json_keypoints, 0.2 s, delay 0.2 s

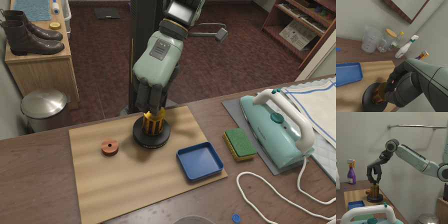R 424 -324 142, 0 0 -100, 49 -87 0, 23, tips 19 34 149, 31 76 150, 8 76 150, -13 52 67. Camera 727 -541 532, -50 44 -74, 51 85 15
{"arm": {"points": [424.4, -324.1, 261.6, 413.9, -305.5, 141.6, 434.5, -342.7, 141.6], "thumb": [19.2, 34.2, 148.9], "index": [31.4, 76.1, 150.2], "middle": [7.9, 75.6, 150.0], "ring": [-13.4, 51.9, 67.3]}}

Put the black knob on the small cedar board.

{"arm": {"points": [424.9, -324.2, 261.5, 414.7, -314.1, 141.5, 433.9, -334.3, 141.4], "thumb": [21.0, 47.2, 145.8], "index": [30.0, 68.9, 148.2], "middle": [7.9, 70.9, 148.5], "ring": [-13.4, 52.0, 67.3]}}
